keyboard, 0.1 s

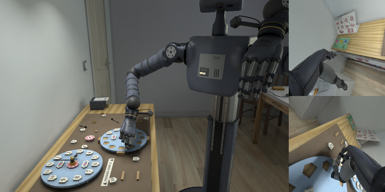R -99 552 905, -30 95 -3, 10 0 -99, 13, tips 18 27 107, 17 66 108, 6 45 63, -10 42 56, -22 42 51. L 274 151 514, 0 100 0, 66 0 75, 96, tips 15 12 123, 21 -106 124, 4 -106 125, -13 -107 122, -28 -104 102. Base. Camera 607, -1 30 95, 100 2 0

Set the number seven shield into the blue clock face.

R> d14 f2 w15 e1 x13
